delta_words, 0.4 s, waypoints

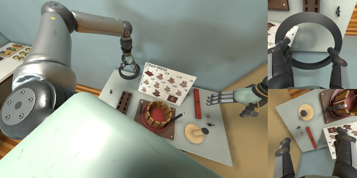R 465 431 162, -1 100 -1, -85 0 52, 126, tips 0 -75 145, 23 74 147, 0 74 147, -23 74 147. L -46 547 544, 1 100 1, -94 1 33, 112, tips 0 56 150, 23 -69 146, 0 -74 147, -23 -71 150. Base. Camera 801, 0 85 53, 100 0 0

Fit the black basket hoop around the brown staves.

R right 1 tipaway 0i500500500m500500500r500500500 L right 85 up 34 near 80 cw 14 open 14t500551473i500480488m500491496r500473480 B500500500
